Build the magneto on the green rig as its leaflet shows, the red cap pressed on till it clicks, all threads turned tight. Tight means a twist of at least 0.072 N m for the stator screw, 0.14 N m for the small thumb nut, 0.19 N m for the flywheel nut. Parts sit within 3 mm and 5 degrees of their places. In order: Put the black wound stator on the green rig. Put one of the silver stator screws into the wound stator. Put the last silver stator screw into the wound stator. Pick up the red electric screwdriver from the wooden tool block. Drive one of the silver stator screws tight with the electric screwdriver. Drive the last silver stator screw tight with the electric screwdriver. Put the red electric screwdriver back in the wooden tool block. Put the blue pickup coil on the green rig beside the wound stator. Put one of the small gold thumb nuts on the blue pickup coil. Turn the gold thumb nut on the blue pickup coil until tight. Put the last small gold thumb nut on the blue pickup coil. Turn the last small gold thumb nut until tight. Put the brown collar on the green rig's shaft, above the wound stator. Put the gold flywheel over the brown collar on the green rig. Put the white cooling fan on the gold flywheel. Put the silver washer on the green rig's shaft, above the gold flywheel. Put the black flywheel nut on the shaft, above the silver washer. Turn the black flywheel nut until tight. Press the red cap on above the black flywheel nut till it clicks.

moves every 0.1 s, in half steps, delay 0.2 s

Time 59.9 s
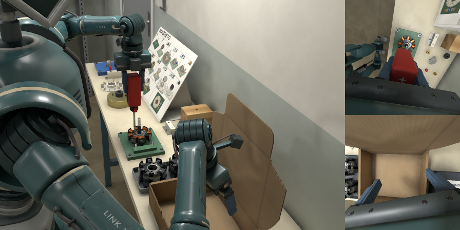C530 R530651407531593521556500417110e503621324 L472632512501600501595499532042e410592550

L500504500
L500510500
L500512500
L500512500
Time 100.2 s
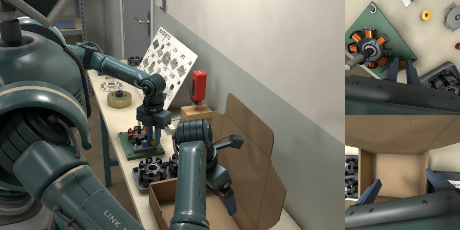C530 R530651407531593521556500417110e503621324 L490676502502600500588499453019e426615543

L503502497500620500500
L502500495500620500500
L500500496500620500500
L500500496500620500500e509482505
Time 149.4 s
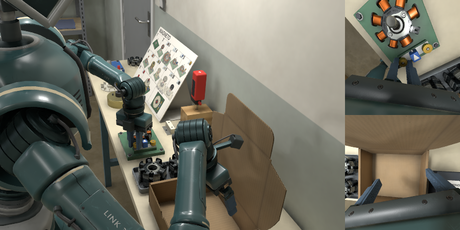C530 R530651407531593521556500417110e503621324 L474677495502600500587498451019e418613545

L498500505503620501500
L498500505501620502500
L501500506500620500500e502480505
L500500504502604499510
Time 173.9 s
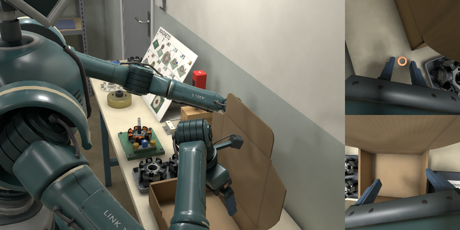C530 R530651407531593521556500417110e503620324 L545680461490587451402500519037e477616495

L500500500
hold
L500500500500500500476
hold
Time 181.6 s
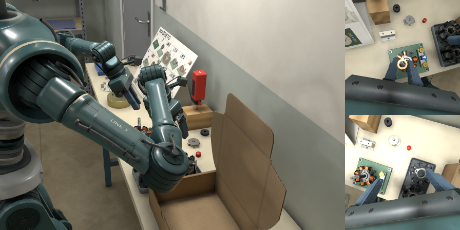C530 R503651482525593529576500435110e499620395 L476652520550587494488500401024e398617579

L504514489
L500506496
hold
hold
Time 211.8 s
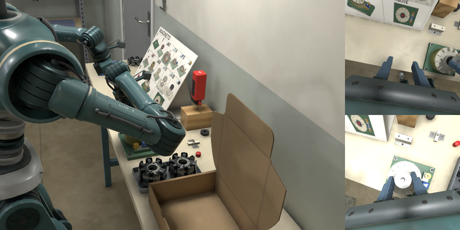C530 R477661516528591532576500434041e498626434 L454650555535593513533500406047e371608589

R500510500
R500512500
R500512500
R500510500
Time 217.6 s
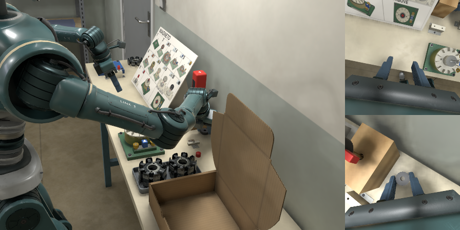C530 R536680532522586545590500456032e500622437 L454650555535593512533500406047e371608589

R434456468
R417452469
R402450475500500500500
R394448483
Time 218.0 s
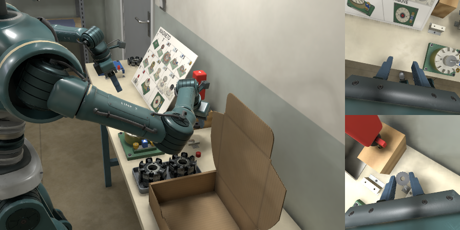C530 R526670526522587545590500456032e503620428 L454650555535593512533500406047e371608589

R389448490
R389448490e503492512
R391456486
R398468481
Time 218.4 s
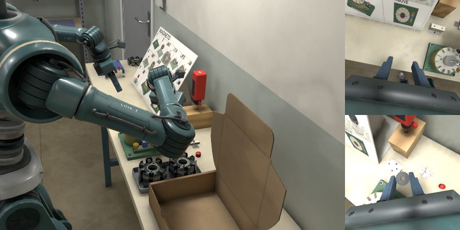C530 R503659522522586545590500456032e503619423 L454650555535593512533500406047e371608589

R410484478
R424496476
R446510482
R467518488
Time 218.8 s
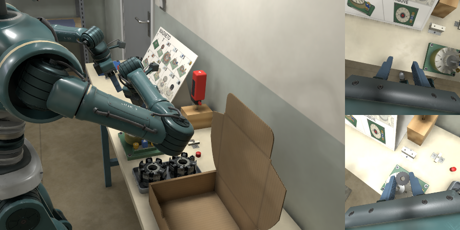C530 R483653518522586545590500456032e503620427 L454650555535593512533500406047e371608589

R484514494
hold
hold
hold
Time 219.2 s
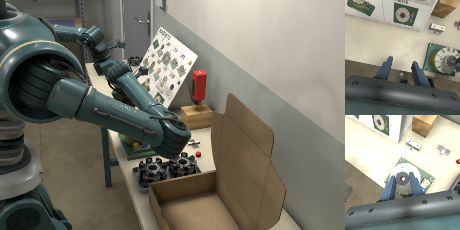C530 R476656516522587545590500456032e501623427 L454650555535593513533500406047e371608589

hold
R500502500
R499506498
R501508497
R502508499
R500510500
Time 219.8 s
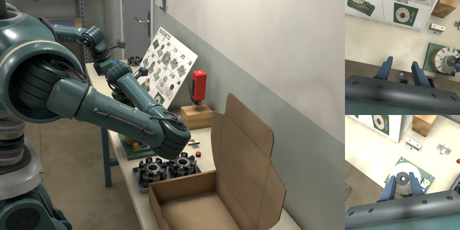C530 R476657515522587545590500456032e501623427 L454650555535593512533500406047e371608589

R500512500
R500512500
R500512500
R500512500
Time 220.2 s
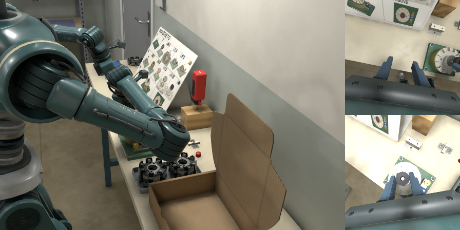C530 R476659515522587545590500456032e501624426 L454650555535593512533500406047e371608589

R500510500
R500508500
R502506499
R503506501
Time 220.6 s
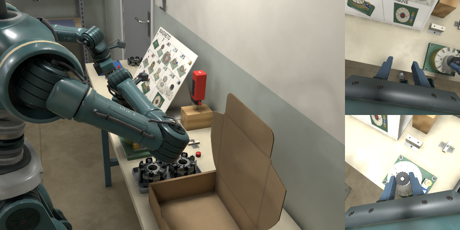C530 R476661515522587545590500456032e500625426 L454650555535593513533500406047e371608589

R503508501
R500500500
hold
hold
hold
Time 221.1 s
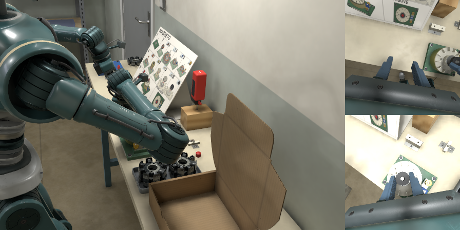C530 R476661515522587545590500456032e500625426 L454650555535593512533500406047e371608589

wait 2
R500500500500500500510
R503500501500500500507
hold
R500500500
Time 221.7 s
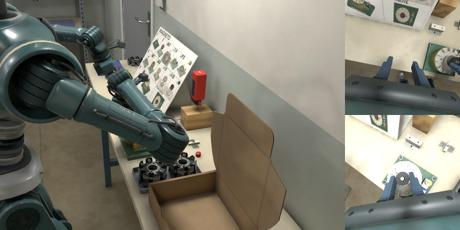C530 R476661515522586545590500456034e500625426 L454650555535593513533500406047e371608589

hold
R500504500487500506500
R500506500471500513500
R500508500460500519500
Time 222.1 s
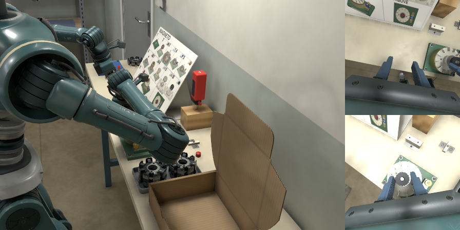C530 R476662515522587544590500456039e500625426 L454650555535593513533500406047e371608589

R499508498454500524500
R498508496456500524500
R497506499460500519500
R497504499474500511500
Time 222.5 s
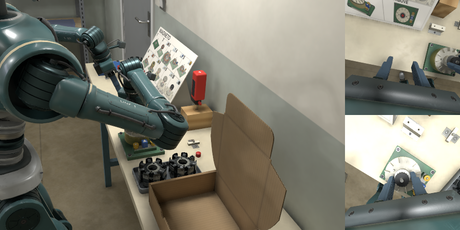C530 R476663515507598516590500456039e500622436 L454650555535593513533500406047e371608589

hold
hold
hold
hold
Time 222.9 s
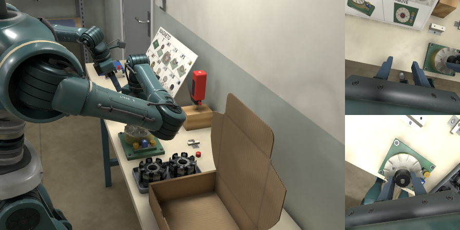C530 R476664515500600501590500456039e499620444 L454650555535593513533500406047e371608589

hold
R500500500500542500487
R500502500500582500500e497506499
R499502498500598500500e499502498
R499502498500598500500
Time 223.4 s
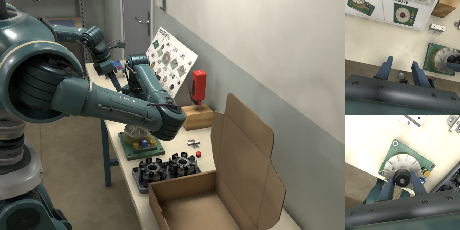C530 R476664515500600501584500446037e498621444 L454650555535593513533500406047e371608589

R499502498500600500500e500500500
R498502501500600500500
R498502501500600500504e500500500
R498502501502600499500e500500500
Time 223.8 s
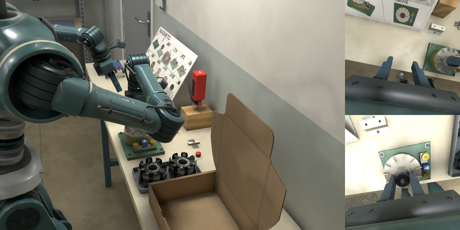C530 R476664515501600501527501404033e498621444 L454650555535593512533500406047e371608589

R498502501502598499500
R498502501503584501510
R498502501501510502504
R500500500500428500500
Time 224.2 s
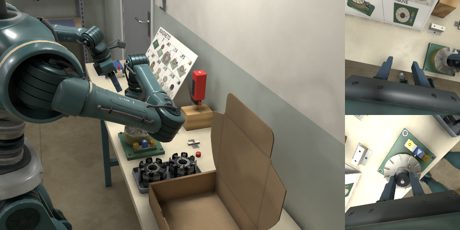C530 R476664514501600500455501410033e498622444 L454650555535593513533500406047e371608589

R503498501499388498500
R502498499500380500500
R500500500500380500500
R500500500500380500500
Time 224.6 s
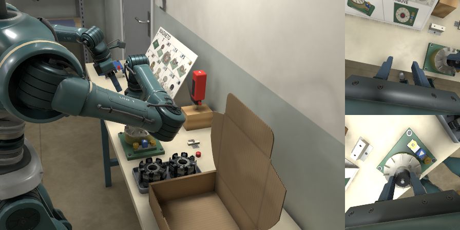C530 R476664515501600501485501401037e499620444 L454650555535593513533500406047e371608589

R500500500499380498500
R500500500499380498500
R500500500500380500500
R500498500500380500500
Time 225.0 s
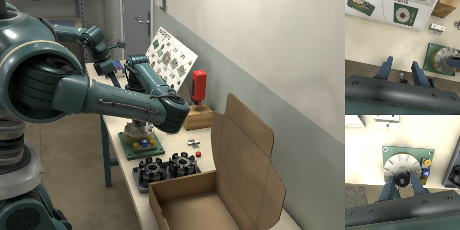C530 R476664515501600501567500426037e502614444 L454650555535593513533500406047e371608589

R500498500498380501500
R500500500497380499500
R501500502500380500500
R500500500500380500500
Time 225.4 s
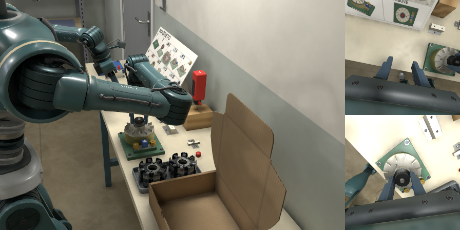C530 R476664515501600501600499506037e503609444 L454650555535593513533500406047e371608589

R502500499500380500500
R500500500500380500500
R500500500499380498500
R500500500499380498500
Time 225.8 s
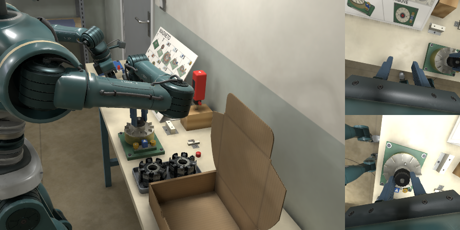C530 R476664515501600501558499581037e504605445 L454650555535593513533500406047e371608589

R500500500500380500500
R500500500498380501500
R500500500497380499500
R501500502499380498500
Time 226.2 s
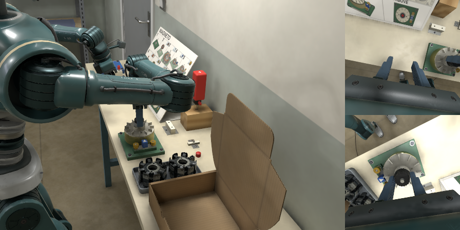C530 R476664515501600501474499597037e505601445 L454650555535593513533500406047e371608589

R500500500500380500500
R500498500500396500489
R500500500500478500500
R502500499500566500500
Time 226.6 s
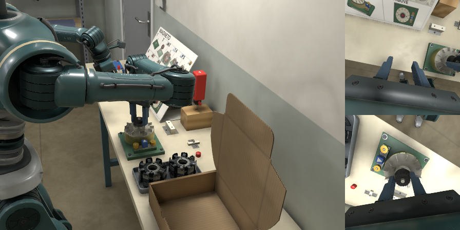C530 R476664515501600501409500541037e505598446 L454650555535593513533500406047e371608589

R502500499500612500500
R502500499500620500500
R502500499500622500500
R502500499500620500500
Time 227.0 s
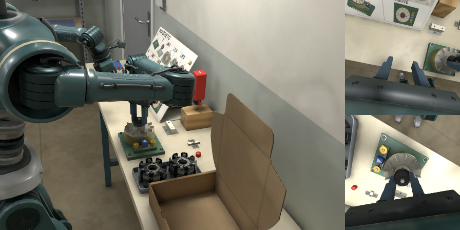C530 R476664515501600501421500562032e505599446 L454650555535593512533500406047e371608589

R500500500503620501500
R500500500503620501500
R500500500503622501500
R500500500503622501500
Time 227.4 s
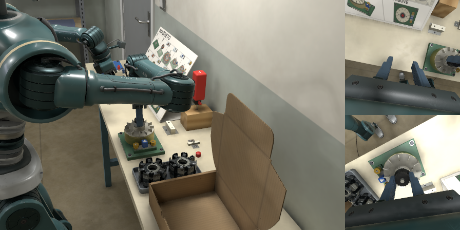C530 R476664515501600501499499600032e505602445 L454650555535593513533500406047e371608589

R501500502503620501500
R501500502503620501500
R501500502502620499500
R501500502502620499500
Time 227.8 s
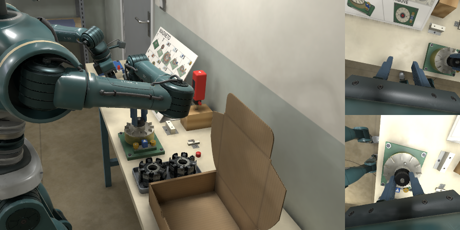C530 R476664514500600501577499564032e504606445 L454650555535593513533500406047e371608589

R501500502502620499500
R501500502502620499500
R501500502502620499500
R501500502502620499500
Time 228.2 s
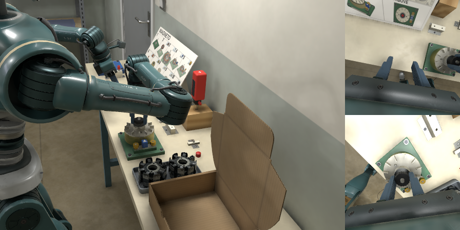C530 R476664514501600501598500480032e503610444 L454650555535593513533500406047e371608589

R503500501502620499500
R503500501502622499500
R503500501501622502500
R503500501501620502500
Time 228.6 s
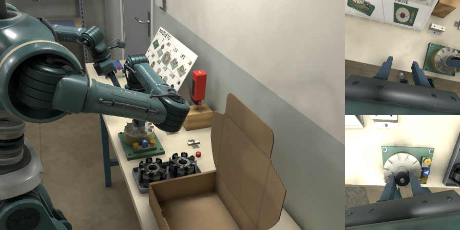C530 R475664515501600501547500412032e501615444 L454650555535593513533500406047e371608589

R503500501502620499500
R503500501502612499500
R502500499502570499500
R502498499500528500500
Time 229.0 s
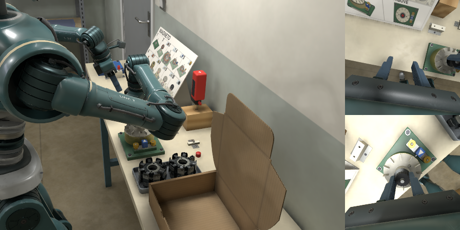C530 R476664515500600501460501408032e498621444 L454650555535593512533500406047e371608589

hold
hold
R502498499501448497510
R502498499501398497505
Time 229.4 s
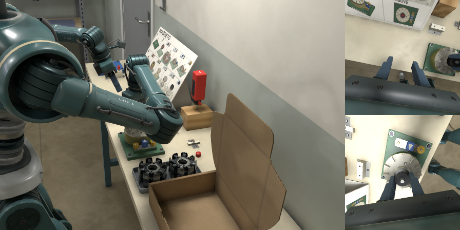C530 R476664515500600501433501426032e497623444 L454650555535593512533500406047e371608589

R502498499499378498500
R500500500499378498500
R500500500499380498500
R500498500498380501500
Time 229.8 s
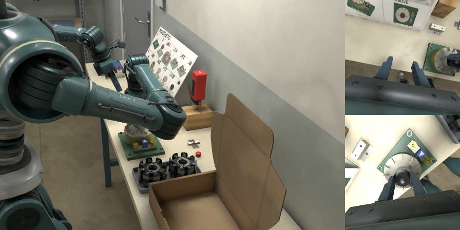C530 R476664515501600501485501401037e500619444 L454650555535593513533500406047e371608589

R500500500498380501500
R500500500499380498500
R500500500499380498500
R500500500499380498500
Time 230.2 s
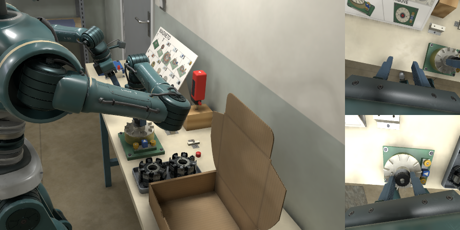C530 R476664515501600501568500426037e502613444 L454650555535593513533500406047e371608589

R500500500497380499500
R500498500497378499500
R500500500500380500500
R500500500500380500500
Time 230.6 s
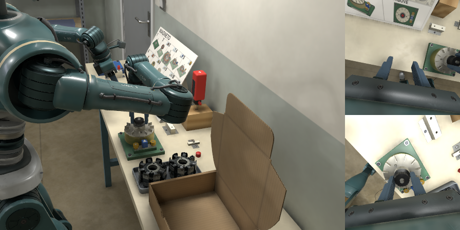C530 R476664515502600501600498506037e504608444 L454650555535593513533500406047e371608589

R500500500497380499500
R500500500499380498500
R500500500499380498500
R502500499497380499500
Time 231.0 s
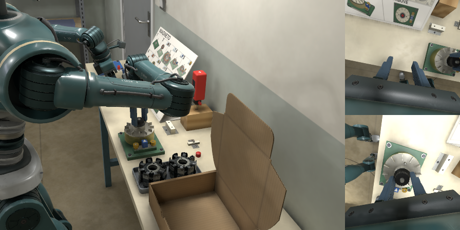C530 R476664515501600501558498582037e505604445 L454650555535593513533500406047e371608589

R500500500497380499500
R500498500497380499500
R500498500499380498500
R500500500499380498500
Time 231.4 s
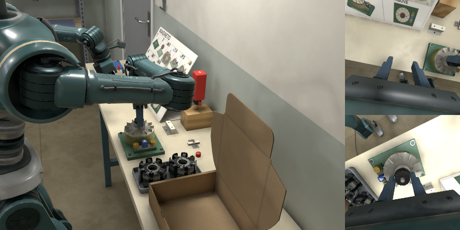C530 R476664515501600501473499596037e505600446 L454650555535593513533500406047e371608589

R500500500497380499500
R500500500498396501489
R500500500500478500500
R502500499500566500500
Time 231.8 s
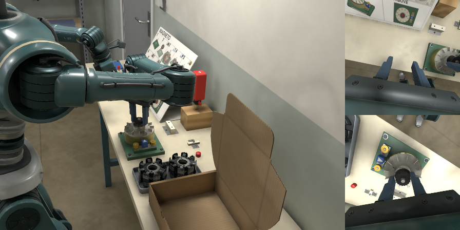C530 R476664515502600501408501540037e506597446 L454650555535593513533500406047e371608589

R503500501500612500500
R503500501503622501500
R503500501503622501493
R502500499501622502504
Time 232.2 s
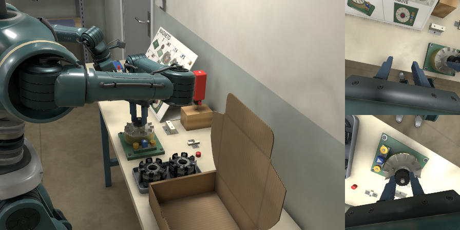C530 R475664515501600501420500560033e505598446 L453650555535593513533500406047e371608589

R502500499503622501500
R502500499503622501500
R502500499503622501500
R502500499503620501500
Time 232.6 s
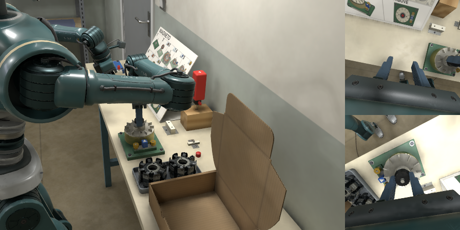C530 R476664515501600501498499600033e505601445 L454650556535593512533500406047e371608589

R502500499502620499500
R502500499500620500500
R502500499501620502500
R502500499503620501500
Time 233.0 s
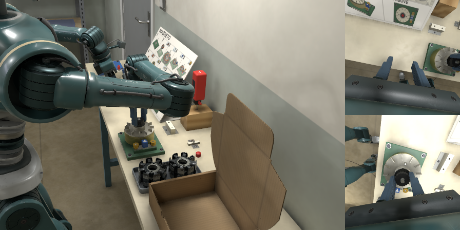C530 R476664515501600502576498565033e504605445 L454650555535593512533500406047e371608589

R502500499503622501500
R502500499501622502500
R502500499501620502500
R502498499501620502500
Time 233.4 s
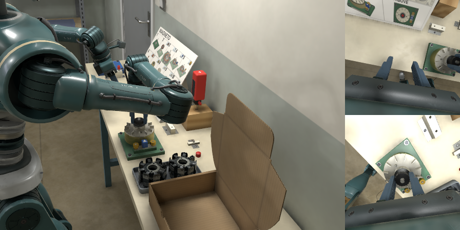C530 R476664515501600502598499481033e503609444 L454650555535593512533500406047e371608589

R502498499501620502500
R502498499501620502500
R502498499503620501500
R502498499502620499500e484534498
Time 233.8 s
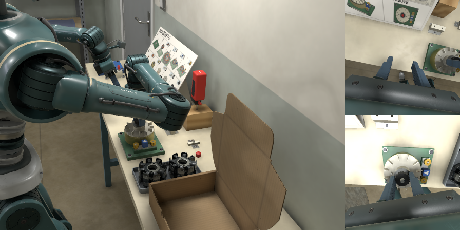C530 R476664515501600501547501412033e502614444 L454650556535593512533500406047e371608589

R502498499502620499500
R500498500503604501510
R500498500500522500504
R502498499499434498500
